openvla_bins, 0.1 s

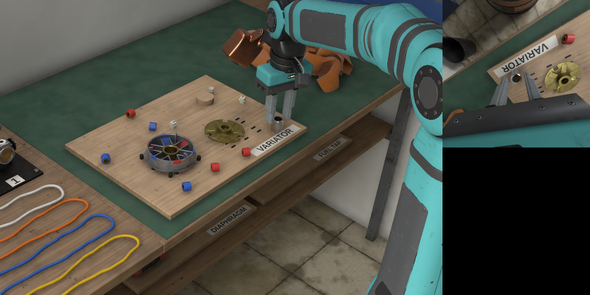R 121 -69 1557, -7 81 58, -85 25 -45, 33. Camera 893, 7 -81 -58

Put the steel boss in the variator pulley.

128 128 128 128 128 128 77
